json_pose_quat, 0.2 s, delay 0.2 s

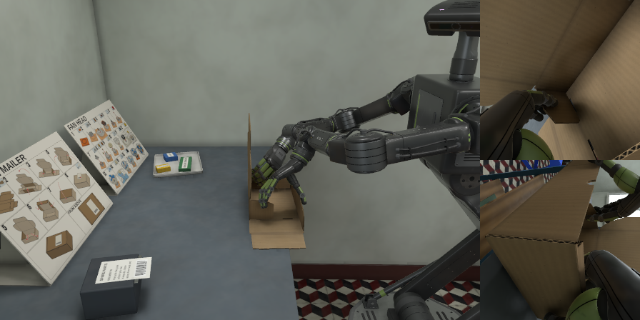R 603 -146 38, 71 1 -70, -1 100 0, 26, tips 15 26 124, 21 68 125, 4 67 125, -12 67 122, -28 69 109. L 528 76 56, -8 43 -90, -99 -11 3, 96, tips 14 17 120, 23 -113 121, 0 -113 122, -13 -107 121, -28 -105 102. Base. Camera 610 1115 605, 5 -93 -36, -100 -4 -2
{"right": {"position": [0.603, -0.146, 0.038], "rotation": [0.388, -0.003, 0.922, 0.002], "gripper": 0.026, "thumb": [0.015, 0.026, 0.124], "index": [0.021, 0.068, 0.125], "middle": [0.004, 0.067, 0.125], "ring": [-0.012, 0.067, 0.122], "little": [-0.028, 0.069, 0.109]}, "left": {"position": [0.528, 0.076, 0.056], "rotation": [0.138, -0.722, 0.654, 0.178], "gripper": 0.096, "thumb": [0.014, 0.017, 0.120], "index": [0.023, -0.113, 0.121], "middle": [0.000, -0.113, 0.122], "ring": [-0.013, -0.107, 0.121], "little": [-0.028, -0.105, 0.102]}, "base": [0.000, 0.000, 0.000]}

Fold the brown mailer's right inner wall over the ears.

{"right": {"position": [0.605, -0.153, 0.035], "rotation": [0.415, -0.003, 0.910, 0.002], "gripper": 0.015, "thumb": [0.016, 0.037, 0.121], "index": [0.020, 0.061, 0.124], "middle": [0.004, 0.061, 0.124], "ring": [-0.012, 0.060, 0.122], "little": [-0.028, 0.062, 0.109]}, "left": {"position": [0.528, 0.076, 0.053], "rotation": [0.134, -0.720, 0.656, 0.184], "thumb": [0.015, 0.016, 0.121], "index": [0.021, -0.112, 0.121], "middle": [0.004, -0.110, 0.123]}}
